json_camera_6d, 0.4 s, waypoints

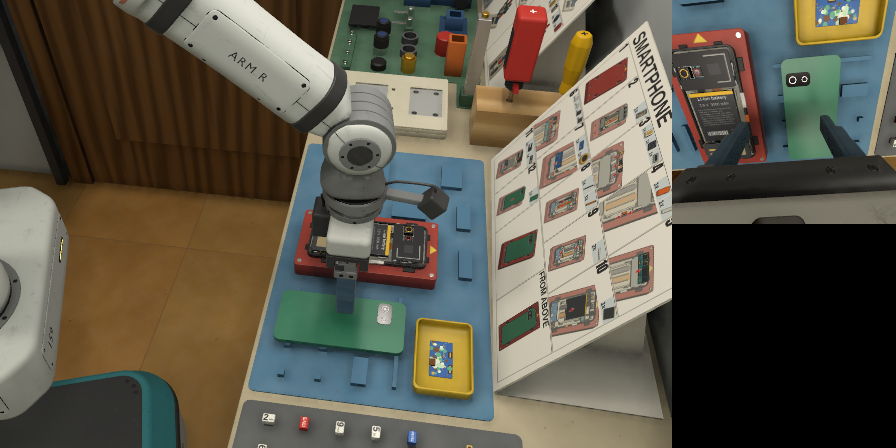R 17 61 801, -2 69 73, -13 72 -68, 86. Base. Camera 681, 2 -69 -72
{"arm": {"position": [0.017, 0.061, 0.801], "rotation": [0.991, 0.108, -0.073, -0.129, 0.720, -0.682], "gripper": 0.086}, "base": [0.000, 0.000, 0.000]}

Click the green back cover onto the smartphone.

{"arm": {"position": [0.007, 0.108, 0.795], "rotation": [0.991, 0.108, -0.073, -0.128, 0.717, -0.685], "gripper": 0.086}, "base": [0.000, 0.000, 0.000]}
